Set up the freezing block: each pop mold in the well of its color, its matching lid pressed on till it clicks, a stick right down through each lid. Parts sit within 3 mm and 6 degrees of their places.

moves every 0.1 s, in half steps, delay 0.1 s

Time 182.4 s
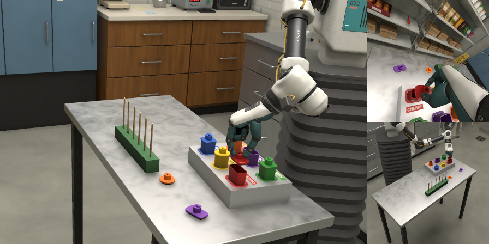C521 R545629530497600498401497517007t516532624i516562625m507545563r490543556l478542551e591604601

hold
hold
hold
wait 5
R504498501502496501500
R504498499504494501500
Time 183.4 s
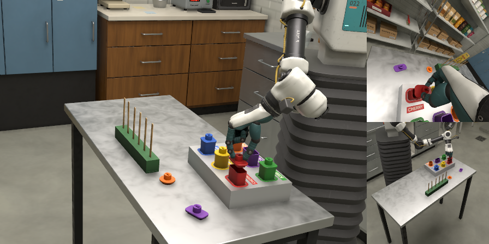C521 R545629530497600498401497517007t516532625i516562625m507545563r490543556l478542551e591604601

R504500499504494499500
R502498499504494499500
R502498501
hold
hold
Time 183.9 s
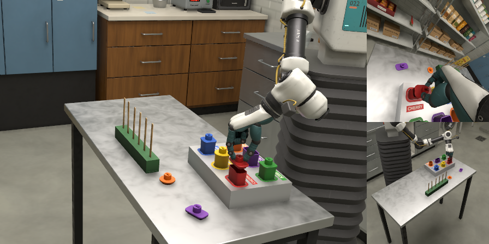C521 R545630529497600501401497512007t516532625i516562625m507545563r490543556l478542551e591604601

R503504503
R503510503
R503514503t500510497
R501514502
R502512501
R502510501
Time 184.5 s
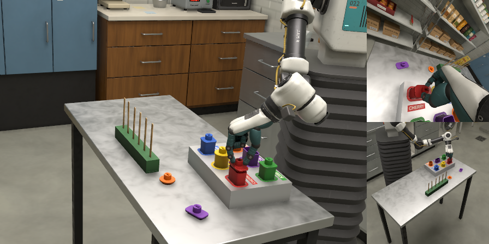C521 R545633530497600501401497512007t516532624i516562625m507545563r490543556l478542551e591605602

hold
R503504503
hold
hold
R501512502
R501518502
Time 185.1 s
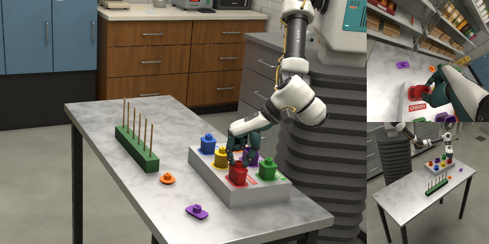C521 R545634529497600501401497512007t515532624i516562625m507545563r490543556l478542551e591605602

R503526503
R503532503
hold
R501530504
R501522502
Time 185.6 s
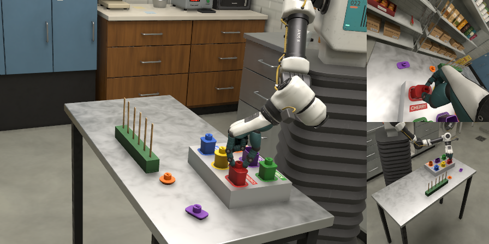C521 R545634529497600499401497512006t515533624i515563625m507545563r490543556l478542551e591605602

R501510502
R501496502
R501482502
R503472503
R505468504
